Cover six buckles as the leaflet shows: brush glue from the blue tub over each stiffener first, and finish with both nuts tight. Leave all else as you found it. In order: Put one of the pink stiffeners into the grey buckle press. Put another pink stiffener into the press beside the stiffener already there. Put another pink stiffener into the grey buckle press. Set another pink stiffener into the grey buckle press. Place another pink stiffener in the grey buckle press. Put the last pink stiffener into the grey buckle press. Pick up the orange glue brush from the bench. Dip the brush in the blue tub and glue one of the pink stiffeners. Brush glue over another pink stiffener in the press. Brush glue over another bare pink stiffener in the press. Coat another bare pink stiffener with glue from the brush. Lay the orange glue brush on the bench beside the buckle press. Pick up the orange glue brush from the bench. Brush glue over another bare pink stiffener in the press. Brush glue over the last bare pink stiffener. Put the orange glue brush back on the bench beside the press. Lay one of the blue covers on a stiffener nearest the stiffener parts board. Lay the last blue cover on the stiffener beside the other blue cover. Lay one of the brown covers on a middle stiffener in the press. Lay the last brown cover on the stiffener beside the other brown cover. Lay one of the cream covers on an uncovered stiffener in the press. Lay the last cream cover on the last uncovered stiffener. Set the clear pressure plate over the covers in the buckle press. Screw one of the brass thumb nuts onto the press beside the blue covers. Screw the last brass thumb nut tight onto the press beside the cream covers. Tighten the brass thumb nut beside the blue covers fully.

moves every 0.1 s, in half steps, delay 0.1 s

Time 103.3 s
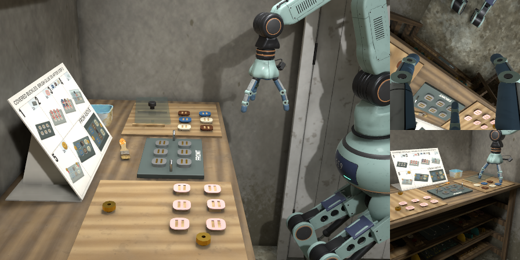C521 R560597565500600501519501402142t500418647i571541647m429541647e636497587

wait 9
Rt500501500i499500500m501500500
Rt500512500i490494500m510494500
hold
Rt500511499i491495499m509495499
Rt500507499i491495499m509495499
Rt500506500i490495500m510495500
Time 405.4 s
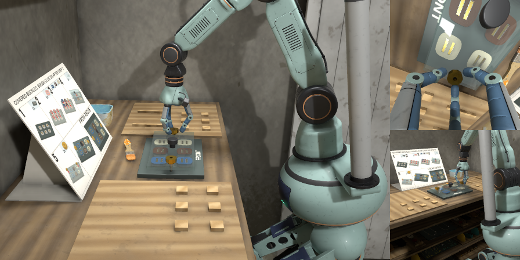C521 R489621567501600500400501496037t500473647i523513647m476514647e554503550

R500500500500386500500
R500500500498388499500
R500500500498388499500
R500500500500386500500
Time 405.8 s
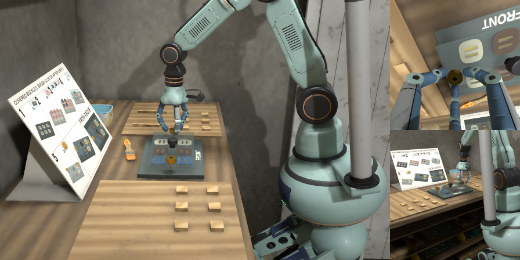C521 R489621567502600500437501422037t500473647i523513647m476514647e554503550

R500500500500394500500
R500500500500434500500
R500500500500476500500
hold
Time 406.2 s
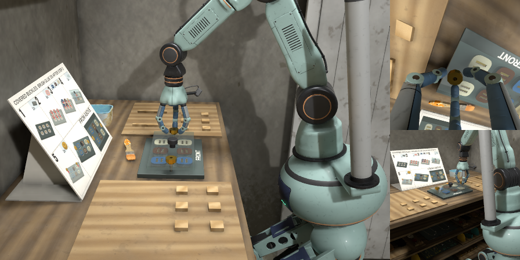C521 R489621567502600501493501400037t500473647i523513647m476514647e554503550

hold
hold
hold
R500502500
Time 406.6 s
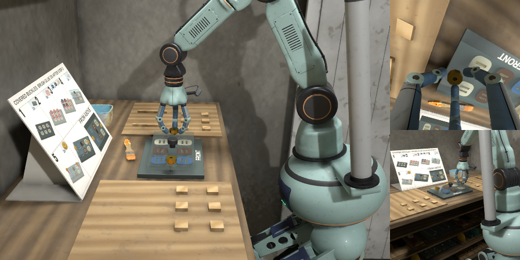C521 R489621567502600501494501400037t500473647i523513647m476514647e554503550

hold
hold
hold
Rt500505500i495497500m505497500
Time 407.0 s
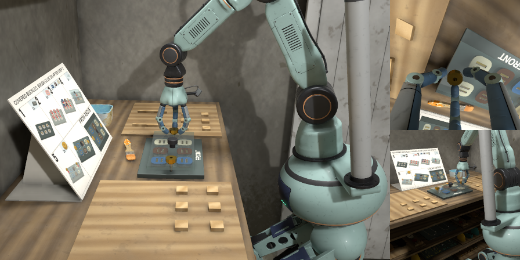C521 R489621567502600501494501400037t500473647i523513647m476514647e554503550

R498500499
R498500499500502500500t500506500i495497500m506497500
Rt500503500m506497500
R500502500500508500500t500506498i492496497m507496497
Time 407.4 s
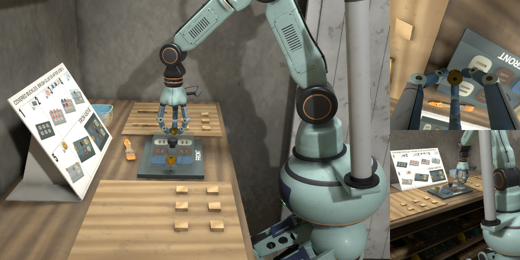C521 R489621567502600501493501400029t500478647i519511647m481511647e554503550

R500502500500516500500t500514493i482489490m517490490
R500502500500532500500t500518491i477487486m521487486
R500500500500550500500
R500500500500564500500m519488488
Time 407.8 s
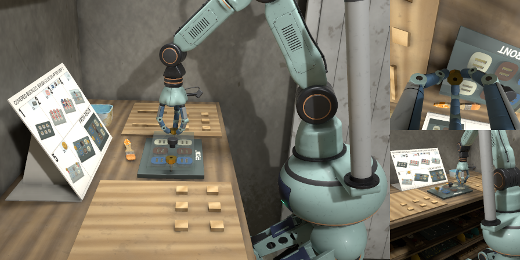C521 R489621567502600501475501403025t500479646i518510646m483510646e554503550

R500500500502568501500
R500498500502568501500
R500500500500568500500
R500500500500568500500
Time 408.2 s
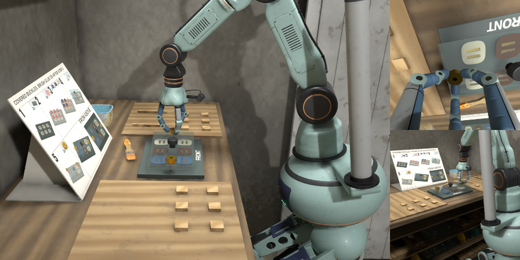C521 R489621567502600501431502427025t500479646i518510646m483510646e554503550

R500498500502568501500
R500498500502570501500
R500500500500568500500
R501500498500568500500
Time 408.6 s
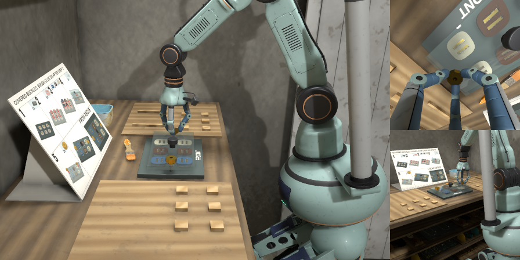C521 R489621567501600501404502471025t500479646i518510646m484511646e554503550

R499498497502568501500t500520490i475487485m520484486
R499498497502568501500t500522488i471488482m521480483
R500498500500568500500t500524487i469490481m523477481
R500498500500568500500i469492481m522475481
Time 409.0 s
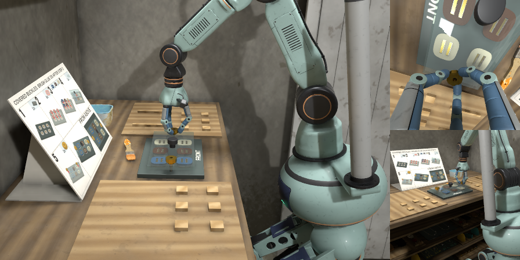C521 R489622567501600501402501521024t500479646i519505646m486514646e554503550

R500498500502568501500i468493481m521474481
R500498500502558501500i468494481m521473481
R500498500500542500500
R500498500500530500500i467495481m520471480
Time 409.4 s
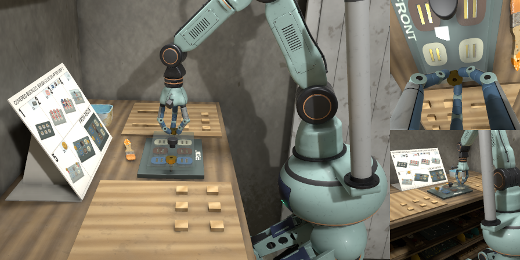C521 R489622567502600501421500562024t500480646i519504645m487515646e554503550

R500500500500490500500t501523487i467496481m519470480
Rt501523487i467497482m519469480
hold
Rt501523487i468497482m520469479
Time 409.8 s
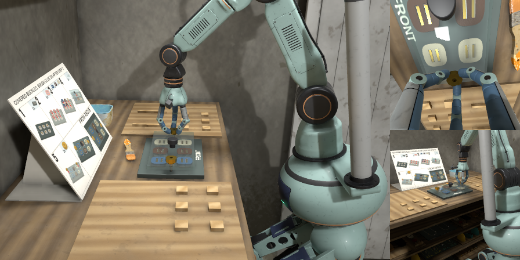C521 R489622567502600501420501560024t500480646i518506645m485514646e554503550

hold
R502500501500506500500
R502500501500518500500t501523487i468498482m520468479
R502500501500530500500
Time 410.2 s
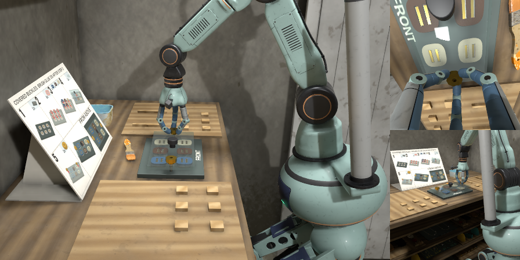C521 R489622567502600501421501562024t500480646i517506645m485514646e554503550

R502500501500534500500t501523487i468499482m519467478
R502500501500530500500
R502500501500522500500t501523487i467500483m518466478
R502500501500516500500
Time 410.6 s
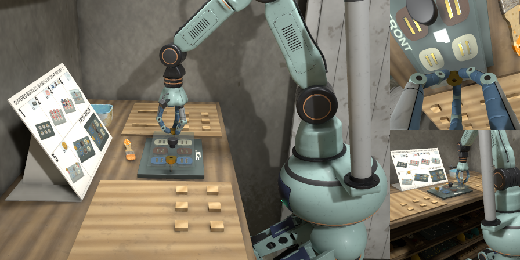C521 R489622567502600501435500576024t500480646i517506645m485514646e554503550

R500500500500496500500t501523487i467501483
hold
hold
hold
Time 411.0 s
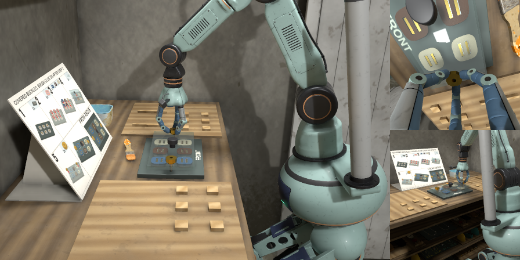C521 R489622567501600501434500575024t500479646i515510645m483513646e554503550

hold
Rt501516493i480496490m519479486
Rt500504498i495499498m504494498
Rt500498500i501501500m499500500
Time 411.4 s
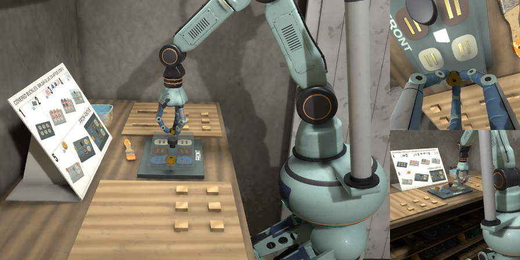C521 R489622567501600501434500575024t500479646i515510645m484513646e554503550

Rt500497500i502502500m496501500
Rt500495500i505504500m494501500
Rt500494500i506505500m493500500
Rt500497500i506504500
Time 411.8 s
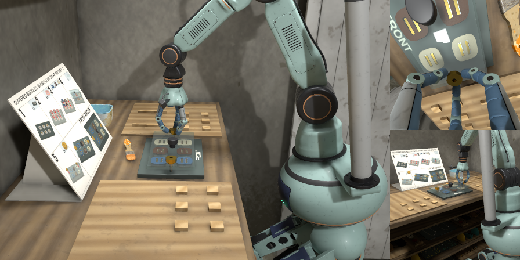C521 R489622567502600501435500576033t500475646i520512646m480515646e554503550

Ri503501501m497499500
Rm499499500
hold
R500494500500498500500
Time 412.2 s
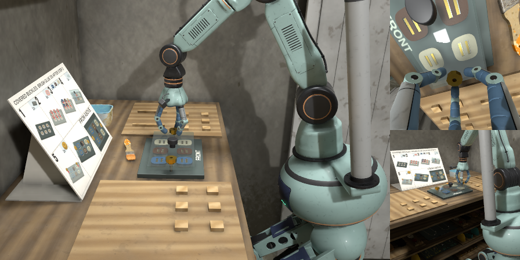C521 R489622567502600501435500576040t500472646i524514647m476514647e554503550

R500480500500492500500
R500466496500480500500
R502464483500458500500t500500501
R502470472500440500500
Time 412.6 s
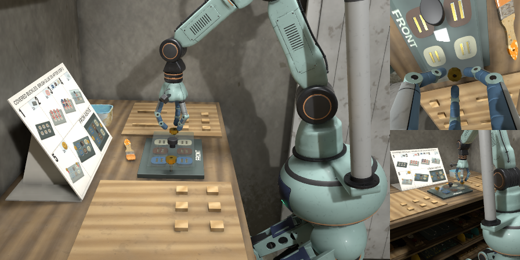C521 R489617566501600501427500568040t500473646i524514647m476514647e556502550

R502482472500432500500
R500496473499430502500
R500502467499430502500
R500502458500430500500
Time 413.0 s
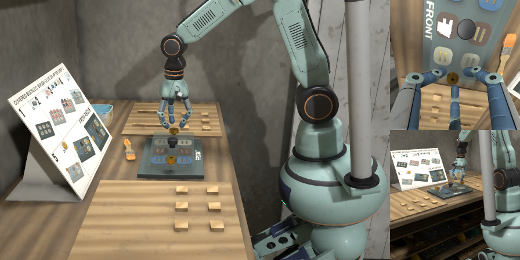C521 R489614560500600502403500523040t500472647i524514647m476514647e559500548

R500502453500430500500
R501502452498430499500
R503502453498430499500
R502502454500430500500
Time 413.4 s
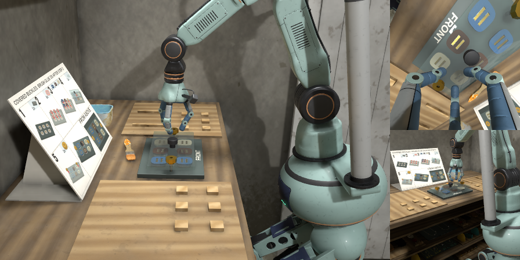C521 R489614550500600501405500470040t500472647i524514647m476514647e560500546

R500502453500430500500
R500502453498432499500
R500504453498430499500
R500504453500430500500
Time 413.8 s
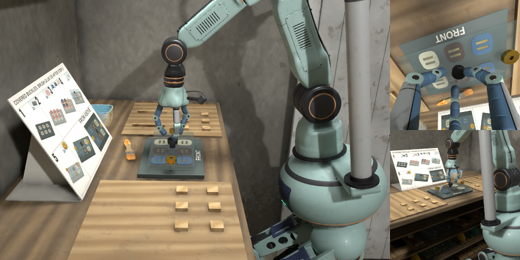C521 R489614540500600501433500426040t500472647i524514647m476514647e560500544

R501502452500430500500
R501502452498430499500
R502502454498432499500
R502502454497430501500
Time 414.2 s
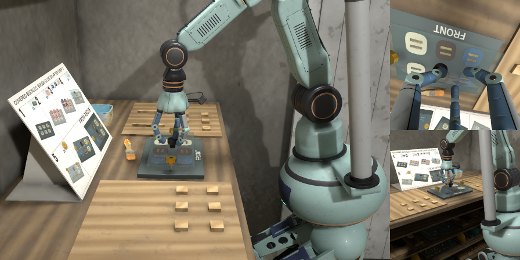C521 R490615529500600500480500402040t500472647i524514647m476514647e559500541

R500502453499430502500
R500502453500430500500
R500504453500432500500
R501504456500436500500
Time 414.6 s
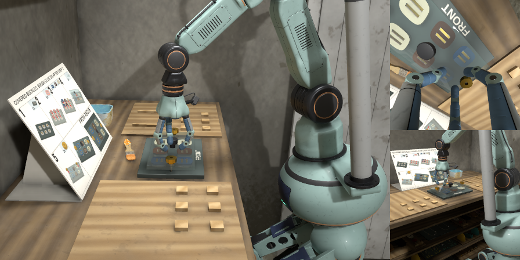C521 R490615519500600500533500406040t500472647i524514647m476514647e558501539

R500502462498444499500
R501500470498452499500
R500500478500466500500
R501500485500478500500
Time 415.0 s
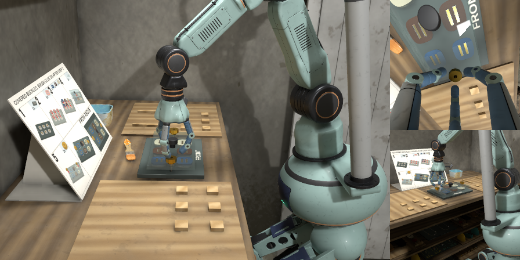C521 R490616511500600500567500426040t500472647i524514647m476514647e556502537

R499502493500488500500
hold
R500500500
hold
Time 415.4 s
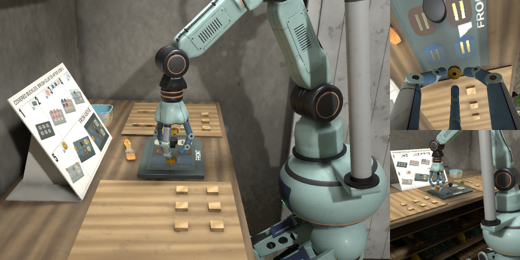C521 R490616509501600500573500431040t500472647i524514647m476514647e556502536

R500502500
R499514502
R499524502500498500500
R497522501
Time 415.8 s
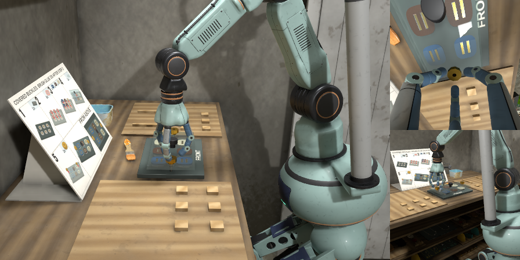C521 R490618510501600500573500432040t500472647i524514647m476514647e555503536

R498516499
R500508500
hold
R500500500
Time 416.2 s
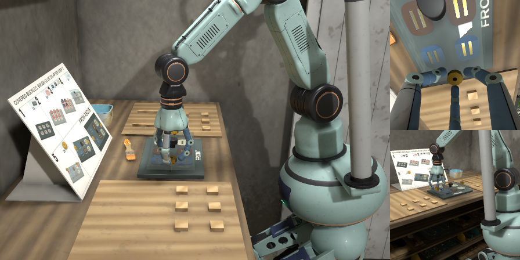C521 R490621510501600500573500432040t500472647i524514647m476514647e553504535

hold
Rt500506500i493496500m507496500
Ri491495500m510494500
Rt500506500i495497500
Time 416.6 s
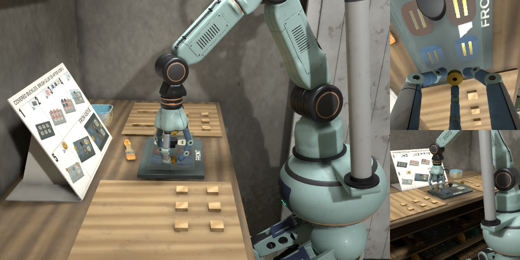C521 R490621510500600500573500432034t500475647i521512647m478513647e553504535

Rt500506500i499499500m502499500
R498502499500504500500t500508496i490494495m509495495
R497502501500514500500t500516492i480488488m519489488
R500502500500526500500t500516492i478487487m520488488
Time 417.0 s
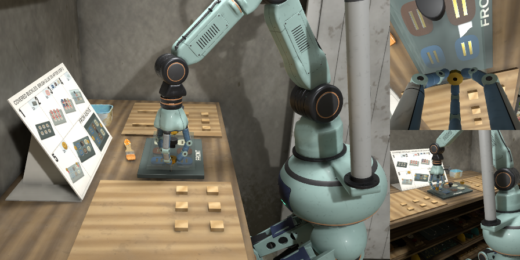C521 R489621510500600500572500430027t500479647i519511647m482511647e553504535

R500500500500546500500t500517492i476487486m521487487
R500500500500562500500t500517491i475488485
R500500500500566500500t500518491i474488485m522486486
R500500500500568500500
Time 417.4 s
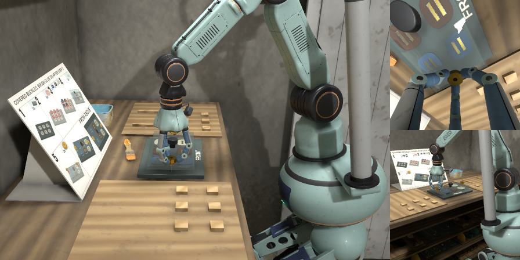C521 R489621510500600500541500409025t500480646i519510646m483511646e553504535

R500500500500568500500i473487484m523485485
R500498500500568500500t500519490i472487483
R500498500500568500500t500521489i470486481m525483483
R500500500500568500500t500523488i468485479m527482481
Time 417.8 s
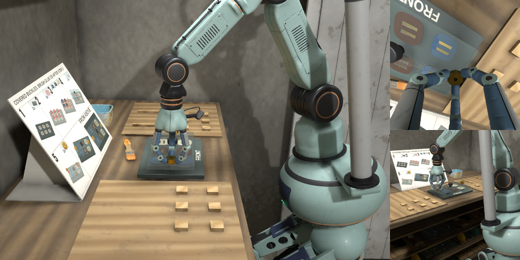C521 R489621510500600500491500400025t500480646i519510646m483511646e553504535

R500500500500568500500
R500498500500568500500
R500498500500568500500
R501498498500568500500
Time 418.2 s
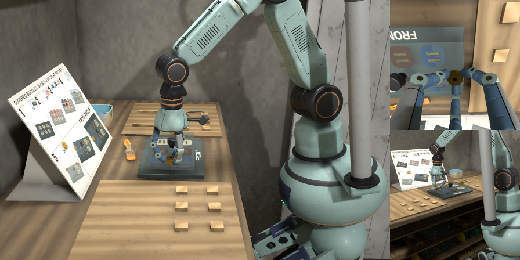C521 R489621510500600500444500417025t500480646i519510646m484511646e553504535

R501498498500568500500
R500498500500568500500
R500498500500568500500t500523487i467486479
R501498498500568500500
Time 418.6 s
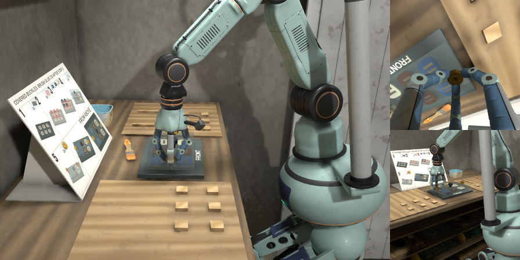C521 R489621510500600500410500456024t500480646i519510646m485511646e553504535

R499498497500568500500
R499498497500564500500
R499498497500546500500
R499498497500532500500m525480481
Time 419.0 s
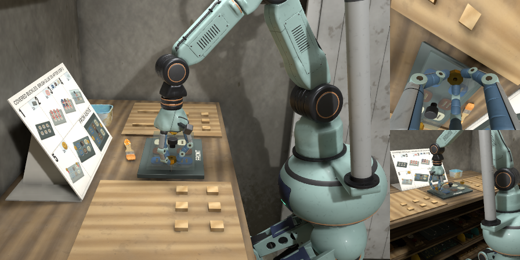C521 R490621510500600501400500501024t500480646i519510646m484512646e553504535

R499498497500524500500
R498498499500522500500
R498498499500524500500
R499498497500524500500
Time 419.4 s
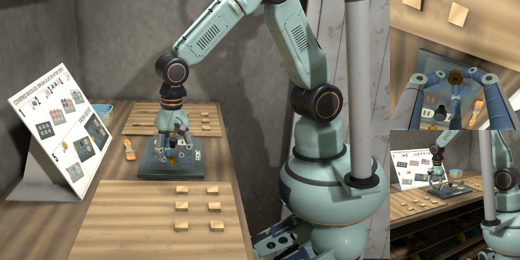C521 R490621510500600501402500519024t500480646i519510646m485511646e553504535

R499498497500524500500t501523487i466487478m524480481
R498498499500524500500
R498498499500524500500
R499498497500522500500
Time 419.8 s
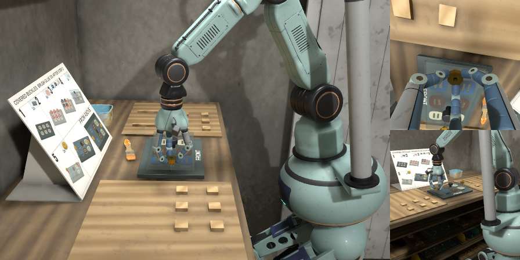C521 R490621510500600501407500536024t500480646i518511646m484511646e553504535

R498498499500524500500
R500500500500496500500t501523487m523478481
Rt501523487i467487479m522477482
hold
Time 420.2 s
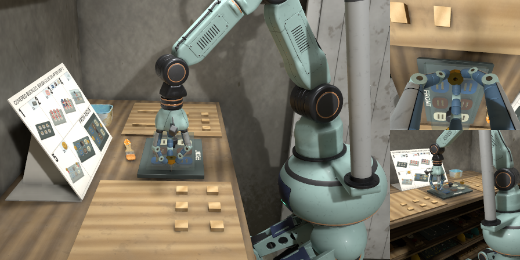C521 R490621510500600501408500540024t500480646i518511646m485512645e553504535

hold
hold
R500500500500504500500
R500500500500516500500t501523488i467486478m522478482
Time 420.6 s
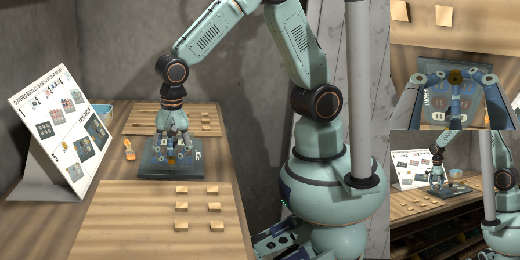C521 R490621510500600501408500540024t500480646i518511646m485511645e553504535

R500500500500526500500
R500500500500532500500t501523487i467487479
R498500499500532500500t501523487m520476482
R498500499500524500500t501523487i465490478
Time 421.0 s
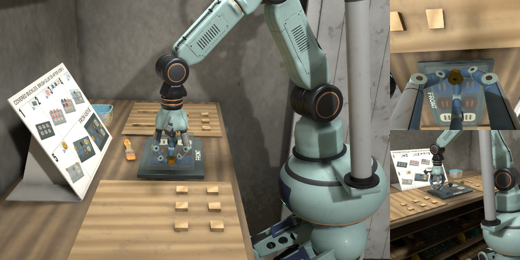C521 R490621510500600500417500555024t500480646i520509646m487513645e553504535

R500500500503516499500t501524487m519474482
R502500501503512499500t501524487i466492479m520473481
R502500501500512500500t501524487i466493480m519472481
R501498503500512500500t502524487m519471481
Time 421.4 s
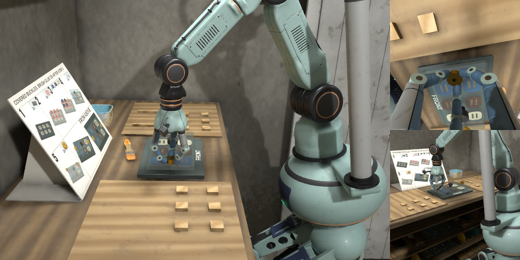C521 R489622509501600501423500564024t500480646i518507645m486514645e553504535

R503498504500514500500t502524487i466494480m519470481
R504500502500520500500t502524487i466495480
R503500504500526500500t502524487m518469481
R503498504500524500500t502524487i465496480m517467480
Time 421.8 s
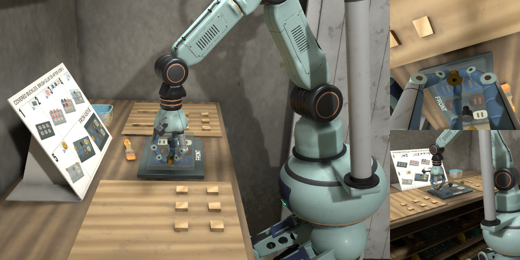C521 R489622509500600501431500572024t500480646i518506645m487515645e553504535

R500500500500496500500t502524487i465498480
Rt502524487i464499480m516465480
Rt502524487m516465480
Rt502524487
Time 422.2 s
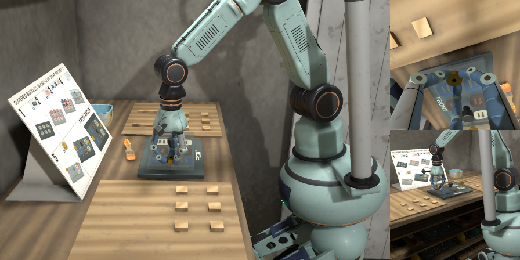C521 R489622509500600501431500572023t500480646i517506645m486515646e552504535

Rt502524487i466499480
Rt501519491i473496485m515473485
Rt500507498i491498497m506492497
Rt500499500i501500500m499500500
